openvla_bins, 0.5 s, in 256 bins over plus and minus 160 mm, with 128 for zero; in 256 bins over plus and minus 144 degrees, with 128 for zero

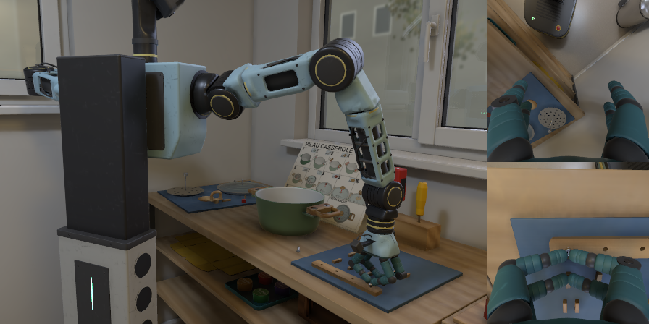R 307 287 922, -1 99 16, -59 -14 80, 1, tips 19 -8 109, 19 9 109, -19 7 108, -19 -7 108. L -390 -86 1454, -2 99 16, -99 -4 12, 112, tips 19 66 131, 19 -66 131, -19 -66 131, -19 66 131. Base. Camera 446, 1 -99 -16

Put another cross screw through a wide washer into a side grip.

128 107 127 128 123 127 0 128 128 128 128 128 128 128 128 128 128 128 128 128 128 128 128 128 128 255 128 128 128 128 128 128 128 128 128 128 128 128 128 128 128
